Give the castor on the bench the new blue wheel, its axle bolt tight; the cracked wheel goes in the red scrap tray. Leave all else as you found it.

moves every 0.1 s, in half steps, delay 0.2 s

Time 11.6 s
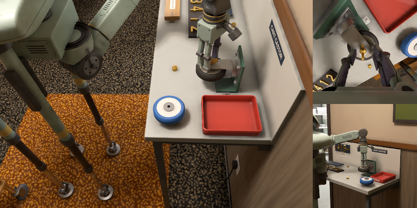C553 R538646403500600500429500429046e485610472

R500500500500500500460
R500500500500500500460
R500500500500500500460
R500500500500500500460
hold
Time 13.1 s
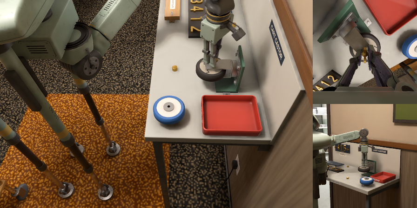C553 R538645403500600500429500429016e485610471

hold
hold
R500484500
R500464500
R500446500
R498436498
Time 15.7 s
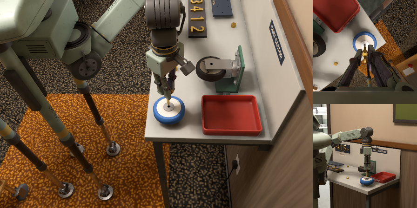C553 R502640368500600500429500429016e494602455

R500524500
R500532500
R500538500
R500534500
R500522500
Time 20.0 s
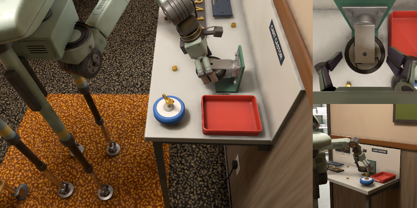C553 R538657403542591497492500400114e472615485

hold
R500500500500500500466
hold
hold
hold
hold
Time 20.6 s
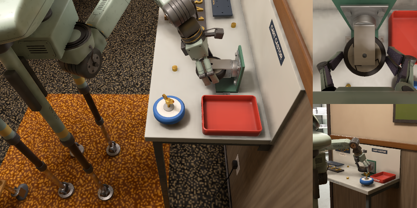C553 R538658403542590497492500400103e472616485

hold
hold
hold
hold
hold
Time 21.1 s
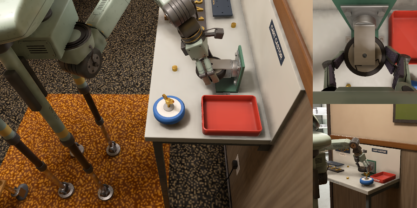C553 R538658403543590497492501400099e472615485

R494500501
R486500503
R466500503
R448500504
R434500507
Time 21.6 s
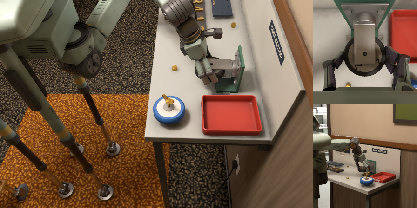C553 R534658403543590497492500400099e470615486

R428498506
R437490502500504502500
R452480495500510502500
R483464485498520502500
R509448474498530502500
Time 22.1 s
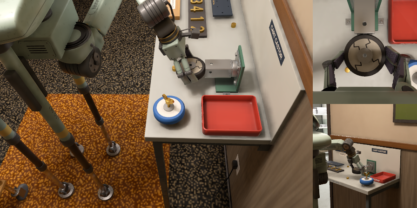C553 R517656404542590496488501401099e461615490

R524448465500536500500
R531460459500538500500
R535476459500538498500
R535490459500538498500
R534496457500538498500
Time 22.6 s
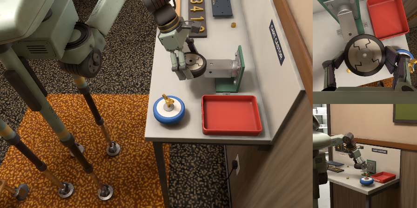C553 R522645395538591483460500408099e471617486

R534500457500538500500
R536500454500538500500
R536502454500538498500e553530469
R536506454498538498500e551532468
R538514454498538500500
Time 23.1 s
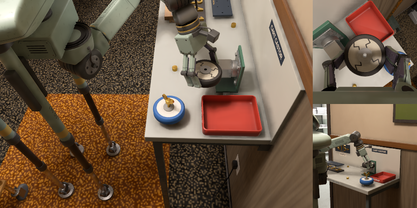C553 R533645382529591470427500432099e485624479

R537522452500536500500
R537532450500538498500
R537538452500536498500
R538542454500534498500
R530534466500526498500
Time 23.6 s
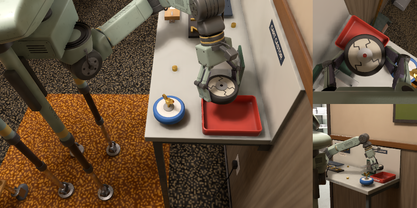C553 R543651370517591462409500459099e498632468

R518524476500518498500
R508510490
R502502498500502500500
hold
hold
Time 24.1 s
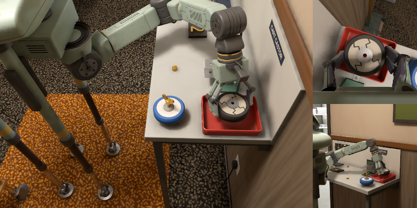C553 R548659363510591459403500476099e503636462

hold
R500508500500502500500
R500520502
R500538502498502500500
R500548500
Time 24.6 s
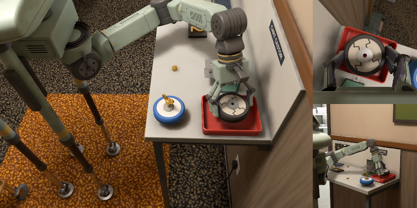C553 R548661363510591459403500477099e503637463

R500538498
R500520500
hold
R500502500500500500510
R500500500
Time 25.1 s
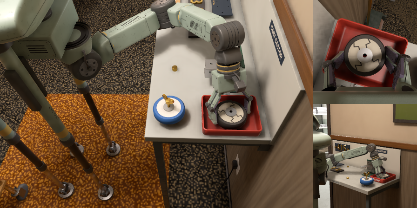C553 R548669363509590458402500478099e502642464

hold
hold
hold
hold
R500490500
R500478500
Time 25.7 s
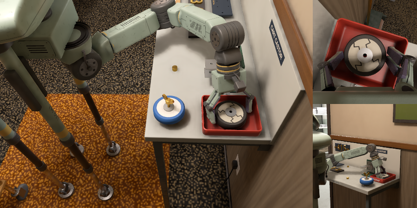C553 R548669363509590458402500478109e502642464

R500466500
R498452500
R492436502502498502500
R484428501505494503460
R468436502509488504460
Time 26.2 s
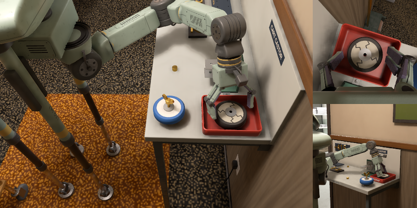C553 R548660363509591459403500478109e502636463

R450452504513484506460
R432468507516478507460
R422480509518474511460
R418484508519474513460
R418486508519474513460e486450489
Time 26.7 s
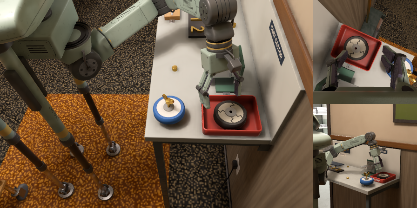C553 R535646365510595470407498462082e499620461

R416486508521472512462e485448485
R418484508520472510500e482446481
R420486508518474511500
R428488508516476511500e494470479
R446490504514482509500e510492478
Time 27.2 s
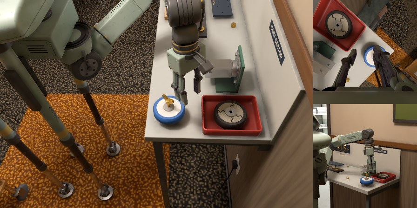C553 R512642367505599491421499439036e494605458

R464494503509488506500e511498484
R482496501505494505500
hold
hold
hold
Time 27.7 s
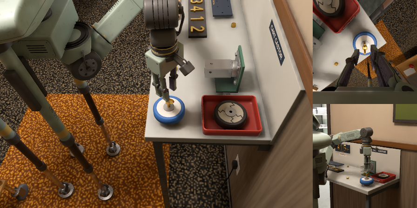C553 R501640368500600500429500429030e495604454

hold
R500522500
R500546500
R502552502
R500546502
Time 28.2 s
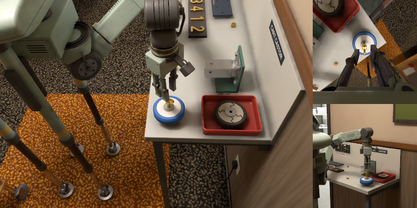C553 R501645368500600500429500430030e496606455

R500528500
hold
hold
R500500500500500500470
hold
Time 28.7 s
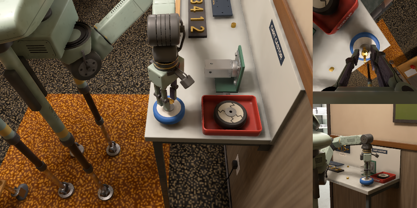C553 R502651368500600500429500430030e497608456

hold
hold
hold
hold
hold
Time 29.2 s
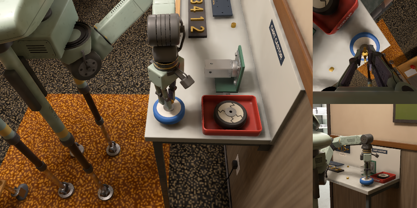C553 R502651368500600500429500430016e497608456

hold
hold
hold
R500488500
R500472500
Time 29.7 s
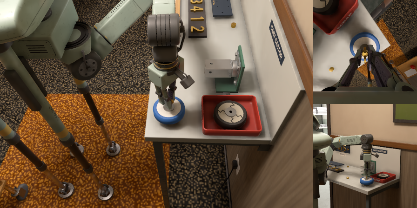C553 R502651368500600500429500430016e497608456

R500458500
R502448500
R510448500
R522460498
R548480495
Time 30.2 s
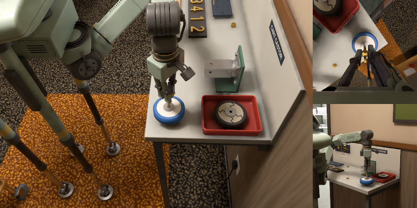C553 R502640368500600500429500430016e495604454

R572500492
R588512491
R596516489
R600516489
R600516489
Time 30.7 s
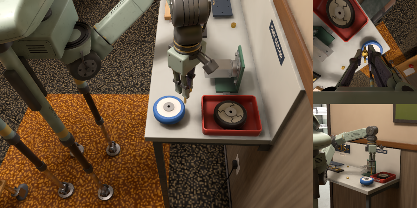C553 R519639366499600500429499430016e500606448

R594516490
R584514492
R564510494
R544508495
R522504498
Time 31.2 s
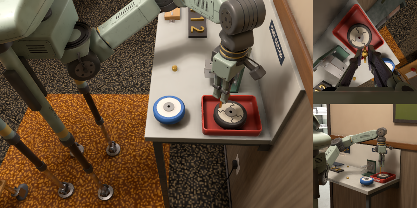C553 R546643363499600500429499430016e506610439

hold
R500500500
hold
hold
R502506498
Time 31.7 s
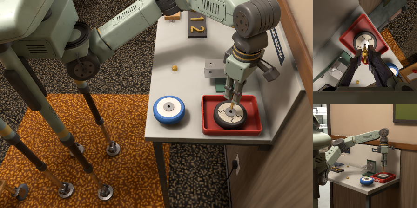C553 R549644363500600500429500430016e506610438

R504514497
R502520498
R500524500
R500532500
R502540500
R502534502
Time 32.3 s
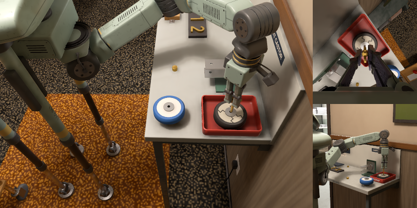C553 R549648363500600500429500430016e507613439

R500522500
R500510500
hold
hold
R500500500500500498510
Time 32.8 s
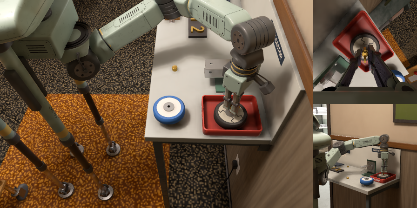C553 R549655363500600500429500430016e508615440

hold
R500500500500500500500
hold
R500496500500500500540
R500474500500500500540
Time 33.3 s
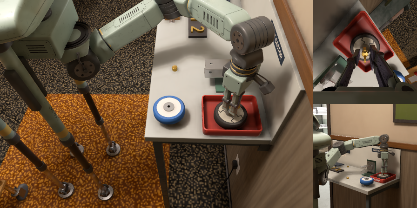C553 R549655363500600500429500430027e508615440

R498452500500500500540
R488452500500496498540e492484500
R474466501497490494540
R452490505494482489540
R433508509493474485540
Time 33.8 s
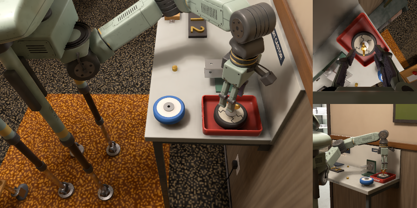C553 R545645363503600498433501426066e506611441

R420518510493468483540
R416520508491468483534e474502554
R414522509490468482500e483516546
R416520510490468482500e479502537
R414522511491466483500e483502526
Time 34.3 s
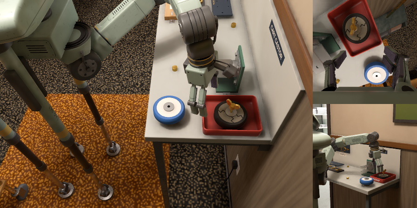C553 R523651365523597494458504409110e498610456

R416520510491468483500e494508513
R420520508491468483500e491490506
R426518508493470485500e496484493
R440514508494478489500e509500484
R460510506496484493500e511502486
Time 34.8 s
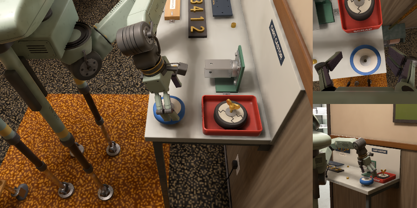C553 R501656368540591496487501401114e495608459

R482504501e504496491
R494502499500498502500
hold
hold
hold
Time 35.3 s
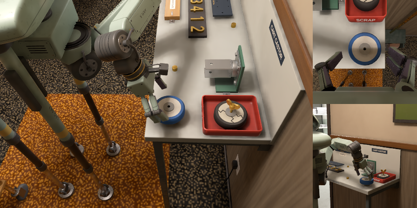C553 R497657368542591497492500400114e496608457

R506514499
R514528499
R516536499
R516536499
R514530499
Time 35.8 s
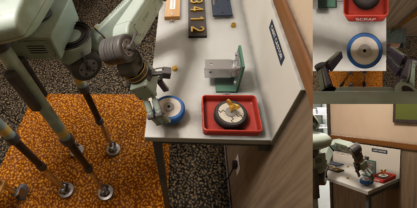C553 R500662368542591497492500400114e497610457

R510522500
R504510499
hold
R500500500
R500500500500500500466
